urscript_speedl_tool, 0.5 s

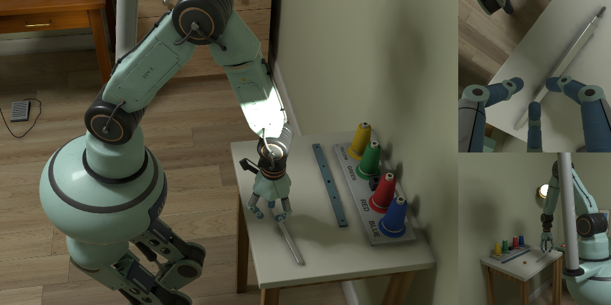R 108 1140 924, 0 100 0, 95 0 32, 34, tips 0 -25 147, 22 13 147, -22 12 147. Base. Camera 1198, 0 71 71, 100 0 0

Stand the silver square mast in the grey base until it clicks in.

speedl(in_tool([0.000, 0.000, 0.000, 0.00, 0.00, 0.00]), a=5)
rq_move(194)
set_thumb([0.000, 0.000, 0.000])
set_index([0.000, 0.000, 0.000])
set_middle([0.000, 0.000, 0.000])
set_base([0.064, 0.022, 0.002])
